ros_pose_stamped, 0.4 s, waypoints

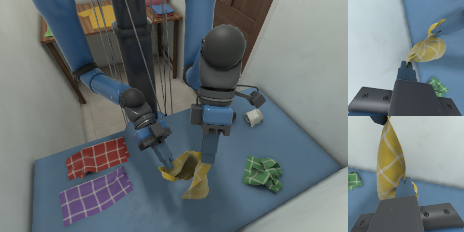R 522 -34 981, 91 24 -32, 33 -92 23, 2. L 573 36 1092, 51 -21 -83, -76 34 -55, 2. Base. Camera 694 -95 1444, -57 22 -79, 33 94 2
right_pose: {position: {x: 0.5220, y: -0.0344, z: 0.9810}, orientation: {x: -0.787, y: -0.206, z: -0.581, w: 0.003}}
right_gripper: {position: 0.0017}
left_pose: {position: {x: 0.5729, y: 0.0363, z: 1.0916}, orientation: {x: -0.523, y: 0.802, z: -0.239, w: 0.161}}
left_gripper: {position: 0.0018}
base: {forward: 0.0000, left: 0.0000, turn_left: 0.000}

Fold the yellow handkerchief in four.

right_pose: {position: {x: 0.5332, y: -0.0467, z: 0.9890}, orientation: {x: -0.785, y: -0.314, z: -0.534, w: -0.024}}
right_gripper: {position: 0.0000}
left_pose: {position: {x: 0.5729, y: 0.0446, z: 1.0814}, orientation: {x: -0.567, y: 0.774, z: -0.212, w: 0.186}}
left_gripper: {position: 0.0000}
base: {forward: 0.0000, left: 0.0004, turn_left: 0.000}
